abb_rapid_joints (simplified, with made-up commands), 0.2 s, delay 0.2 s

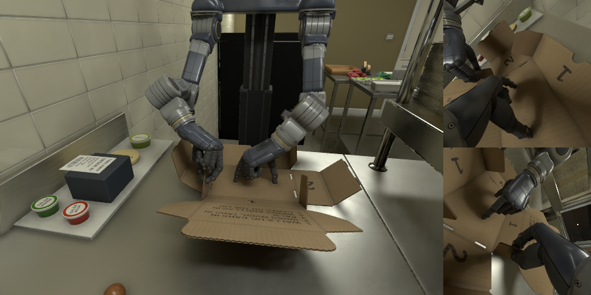R joints 9 48 -20 55 52 -74 -85, 647 -84 74, 36 3 -93, 9 99 7, 0, tips 14 38 124, 24 50 124, 8 51 125, -10 41 58, -21 40 53. L joints 0 41 -14 58 44 -84 -69, 553 32 14, 1 -1 -100, -14 99 -1, 69, tips 15 11 123, 19 -101 125, 6 -44 75, -10 -40 66, -22 -39 59. Torso joints 690. Base. Camera 1102 37 404, -87 -16 -46, -18 98 0
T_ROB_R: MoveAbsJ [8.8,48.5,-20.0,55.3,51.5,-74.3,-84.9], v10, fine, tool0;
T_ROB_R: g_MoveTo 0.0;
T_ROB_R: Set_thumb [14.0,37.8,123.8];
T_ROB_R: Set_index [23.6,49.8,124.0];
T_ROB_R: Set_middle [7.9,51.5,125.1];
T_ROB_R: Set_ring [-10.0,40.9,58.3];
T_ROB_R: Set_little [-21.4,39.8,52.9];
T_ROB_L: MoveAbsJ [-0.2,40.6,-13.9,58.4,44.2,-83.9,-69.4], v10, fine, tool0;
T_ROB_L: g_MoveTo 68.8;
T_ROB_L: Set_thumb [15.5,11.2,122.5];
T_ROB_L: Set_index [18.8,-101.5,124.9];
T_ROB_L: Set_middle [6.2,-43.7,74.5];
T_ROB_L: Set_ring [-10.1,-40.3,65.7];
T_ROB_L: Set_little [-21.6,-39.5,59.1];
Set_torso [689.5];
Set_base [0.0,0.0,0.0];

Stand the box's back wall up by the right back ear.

T_ROB_R: MoveAbsJ [11.7,39.2,-21.1,68.7,48.8,-75.4,-83.0], v300, fine, tool0;
T_ROB_R: Set_thumb [18.9,56.9,116.6];
T_ROB_R: Set_index [21.7,44.8,121.2];
T_ROB_R: Set_middle [5.3,41.9,120.5];
T_ROB_R: Set_ring [-10.0,41.8,56.5];
T_ROB_R: Set_little [-21.4,40.9,51.3];
T_ROB_L: MoveAbsJ [-0.2,40.1,-14.0,57.0,43.6,-82.9,-69.7], v40, fine, tool0;
T_ROB_L: g_MoveTo 53.4;
T_ROB_L: Set_thumb [19.2,7.9,123.0];
T_ROB_L: Set_index [17.6,-91.5,126.9];
T_ROB_L: Set_little [-21.3,-39.5,59.2];
